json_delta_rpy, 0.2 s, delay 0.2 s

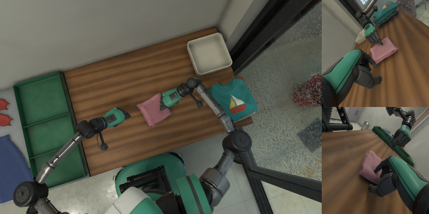R 473 -246 22, -6 26 -96, -16 95 27, 25, tips 15 19 124, 15 75 125, 6 44 74, -10 41 66, -22 39 60. L 470 -22 81, 4 -21 -98, -21 95 -21, 17, tips 15 -24 124, 15 -70 125, 6 -43 74, -10 -40 66, -21 -39 60. Base. Camera 301 -155 1164, 16 -5 -99, -32 -95 0

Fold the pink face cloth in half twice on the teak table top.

{"right": {"position": {"x": -0.5, "y": 3.3, "z": 0.3}, "rotation": {"roll": 1.6, "pitch": 0.2, "yaw": 0.0}, "grip": 0.19, "index": {"index_x": 0.1, "index_y": -1.0, "index_z": 0.0}}}
